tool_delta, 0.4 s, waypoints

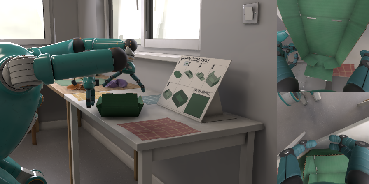R -232 324 1487, -1 100 1, -4 -1 100, 30, tips 0 -24 130, 12 23 131, -12 23 130. L -77 264 1609, -15 95 -27, 98 17 4, 126, tips 0 101 127, 12 -102 129, -12 -102 129. Base. Camera 365, 0 17 99, 100 1 0

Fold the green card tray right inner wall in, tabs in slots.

R500500500500499500499t500500500i500500500m500500500 L500506501500504500500t500501499i500500500m500500500 B500500500
